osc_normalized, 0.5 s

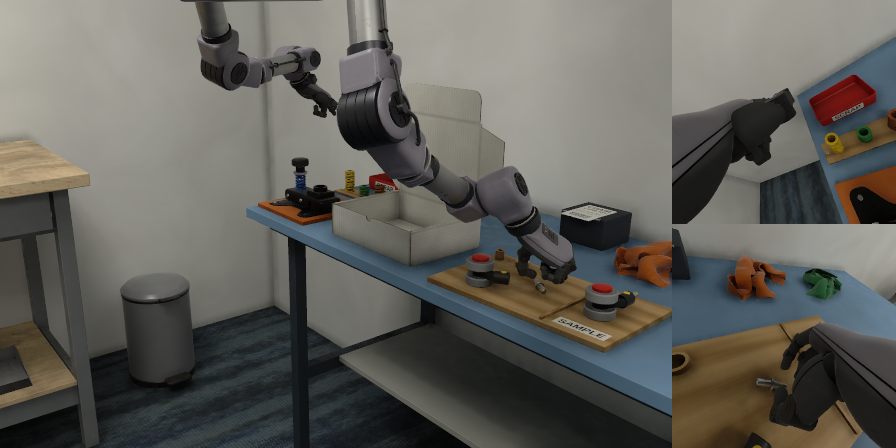R 315 -443 839, 20 23 -95, 53 -84 -10, 13, tips 16 27 109, 23 65 109, 5 44 74, -11 40 66, -27 37 60. L 593 425 1007, 0 0 -100, -100 0 0, 0, tips 55 -91 68, 30 -143 97, 5 -40 64, -20 -145 97, -44 -122 85. Base. Camera -855 -1005 1342, 69 66 -30, 69 -73 -1

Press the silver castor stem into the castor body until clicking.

[0.012, 0.012, -0.164, 0.000, 0.000, 0.000, 0.74, 0.000, 0.000, 0.000, 0.000, 0.000, 0.000, 0.000, 0.000, 0.000, 0.000, 0.000, 0.000, 0.000, 0.000, 0.000, 0.000, 0.000, 0.000, 0.000, 0.000, 0.000, 1.00, 0.000, 0.000, 0.000, 0.000, 0.000, 0.000, 0.000, 0.000, 0.000, 0.000, 0.000, 0.000, 0.000, 0.000, 0.000, 0.000, 0.000, 0.000]
